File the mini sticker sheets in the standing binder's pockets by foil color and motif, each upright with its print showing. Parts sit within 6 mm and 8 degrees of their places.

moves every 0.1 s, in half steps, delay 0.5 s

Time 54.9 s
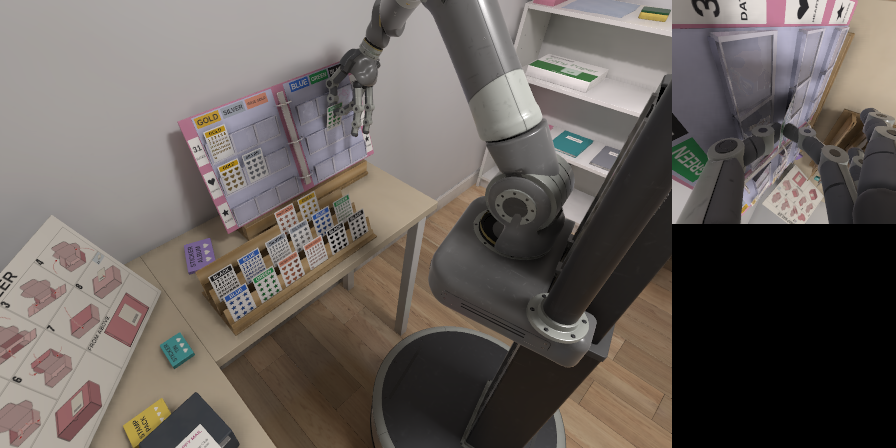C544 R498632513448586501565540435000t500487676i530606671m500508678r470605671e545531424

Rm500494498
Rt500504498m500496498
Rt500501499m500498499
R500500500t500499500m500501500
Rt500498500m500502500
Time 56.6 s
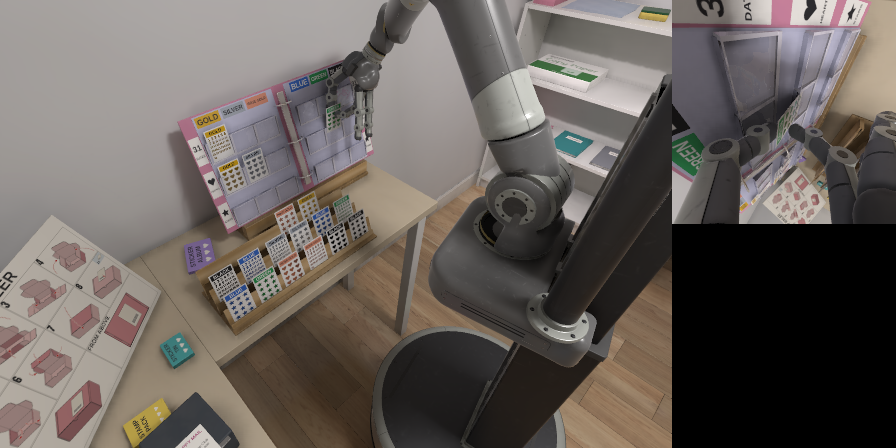C544 R498633513445583505563546438012t500481676i530619662m500516678r470620661e547529422

R505466496498502499500t500500499i500508493
R520458478492504494500r500504496
R530462453484506489500i500504496
R515482430481506485500
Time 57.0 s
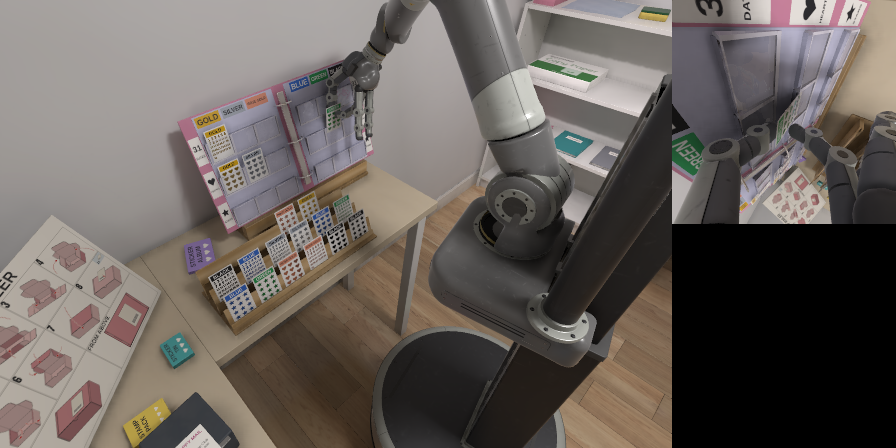C544 R498633513445583505563546438012t500481676i530620661m500517678r470621660e547529422

R487504413481504485500r500503497
R463522409485502487500
R448532413488500489500r500503497
R442538416490498490500
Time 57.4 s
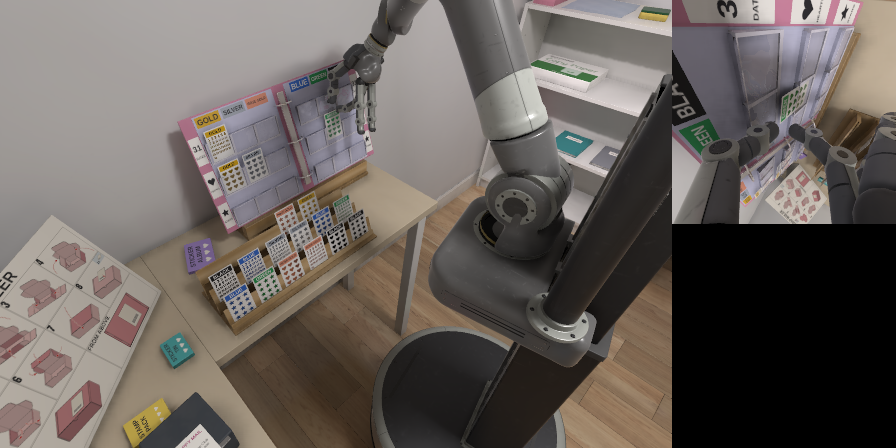C544 R500626511446584504563543435012t500481676i530624658m500517678r470622660e550526419

R439538416490498490500
R440536417488500492500r500503497
R442536419488500492500
R445538418490500490500
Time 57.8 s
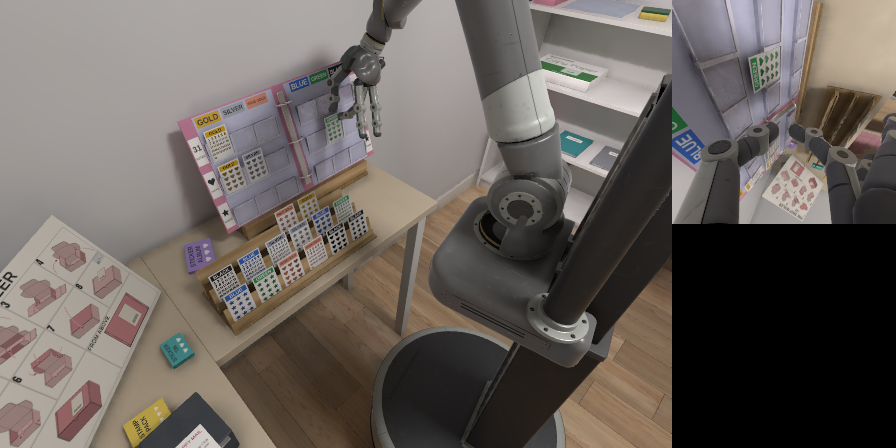C544 R499626493455589495564529428012t500481675i530625657m500517678r470621660e551522410

R442536419491500492500r500503497
R442534419491500492500
R442538419491500492500r500503497
R444544422490500493500r500503497
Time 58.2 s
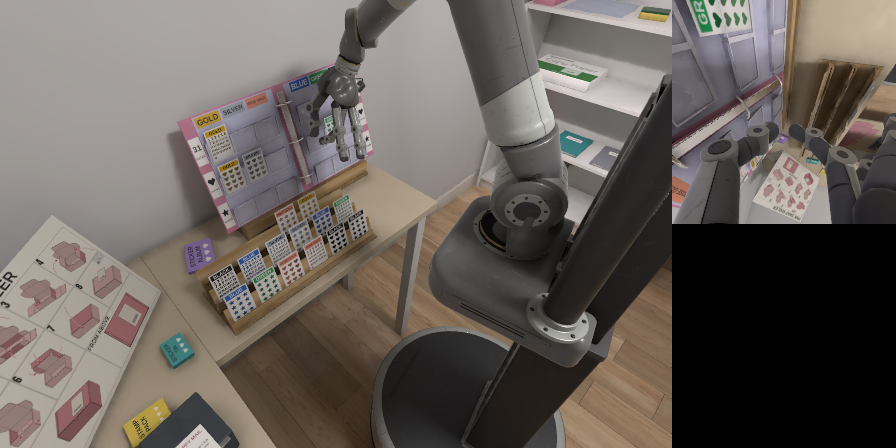C544 R486634475461591488565519427012t500481675i530625657m500517678r470621661e546523404

R450550429492498494500r500503497
R467554453495498497500r500503497
R483552476497500498500r500503497
R496538492r500504496
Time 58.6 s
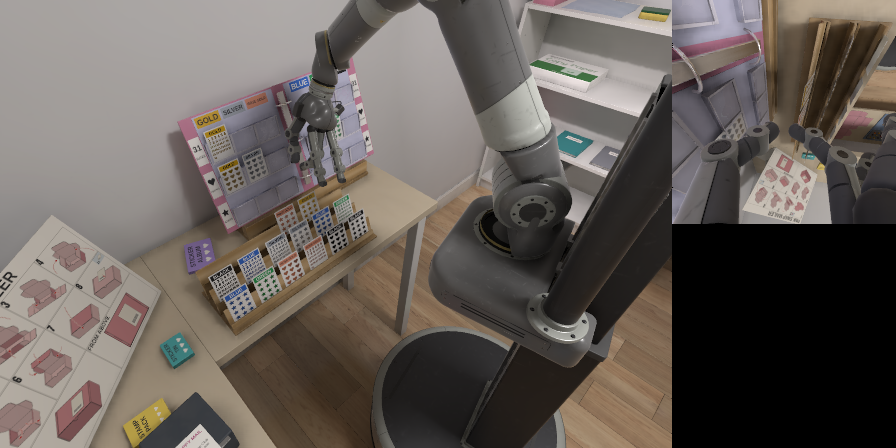C544 R473642457467593481566509425012t500481675i530625657m500517678r470619662e539525399

R500520500
R503508499r500506495
hold
R500500500
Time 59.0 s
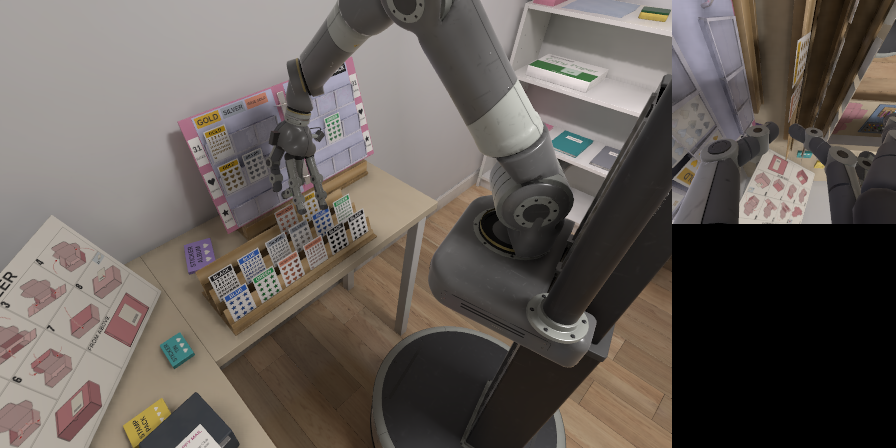C544 R462653442472593476567501426012t500481675i530625657m500517678r470617664e530530396

Rr500505496
Rr500505496
Rr500505496
R501502498r500505496
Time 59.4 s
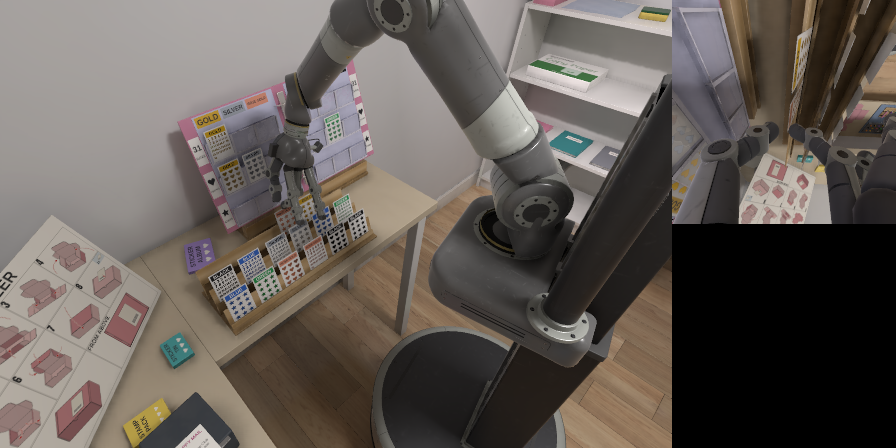C544 R462659441472593475567500425012t500481675i530625657m500517678r470616665e527532397

R505514496
R508530491
R511538488r500502498
R511534488
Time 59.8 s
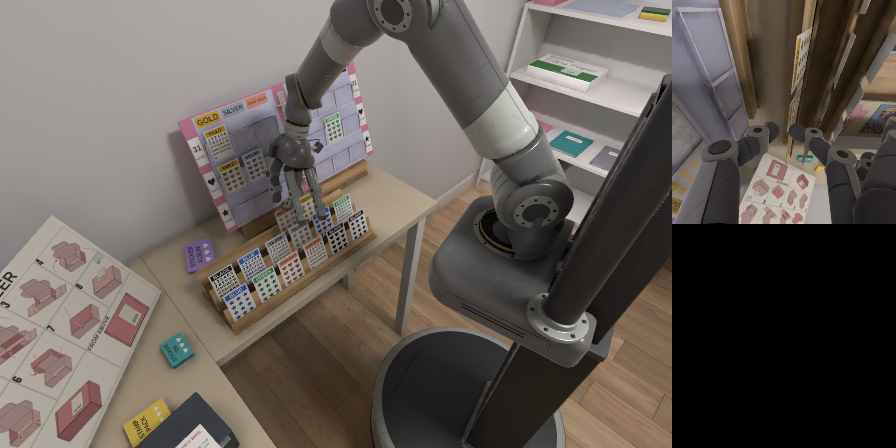C544 R462659441472593475567500425012t500481675i530625657m500517678r470620661e527532397

R506520495
R503506499
hold
Rt500503501m500495500r500502498
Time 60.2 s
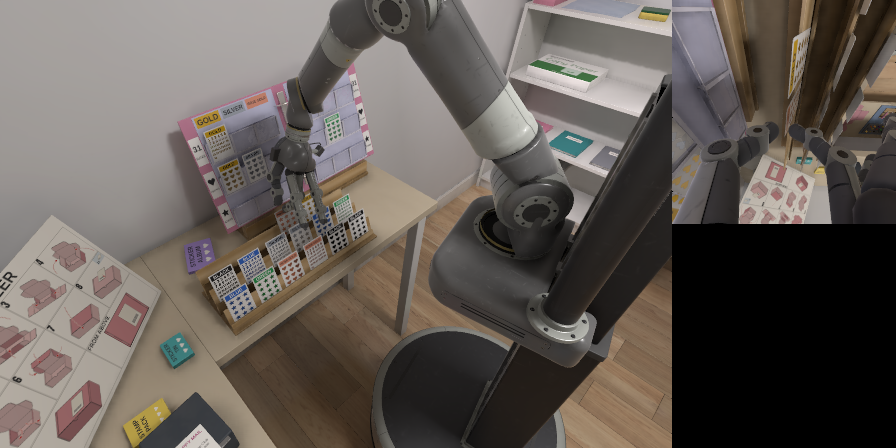C544 R462662440472593475567500426012t500481675i530625657m500517678r470623659e526533397

Rt500504501m500494500
hold
Rt500505500m500494500
R498500499t500506500m500495500
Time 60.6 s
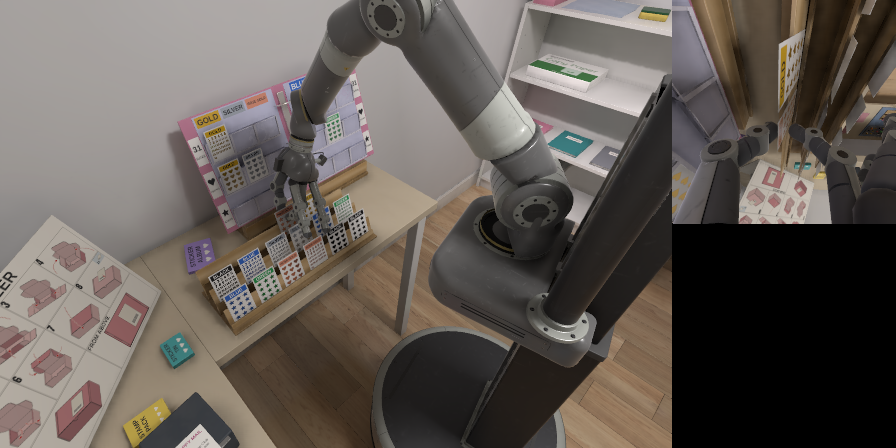C544 R464667438472593475567500425012t500481675i530625657m500517678r470623659e525534398

R491498492t500506500
R480496484t500502499i500499501m500496498r500502498
R466496469t500503498i500494505m500493496r500499501
R455498459i500493506r500496503
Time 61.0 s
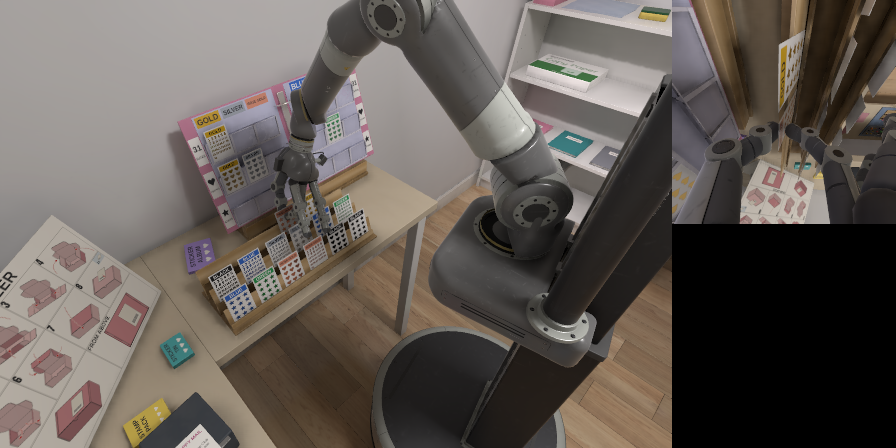C544 R464667438472593475567500425004t500484676i530625657m500511678r470622659e525534398

R449500455t500506498i500492506m500492497r500495504
R450500453i500492506m500493498r500495504
R450500453499500502500i500492506r500494505
R453500455i500493505r500494504
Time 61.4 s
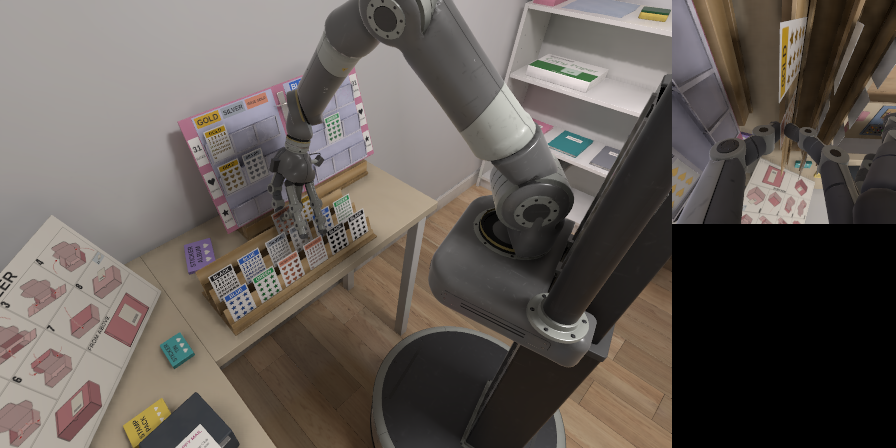C544 R461667436472593475567500425000t500487677i530624657m500509679r470622660e524534397

R457500460i500493505r500497502
R464500468
R476502479i500496503r500497502
R487504486
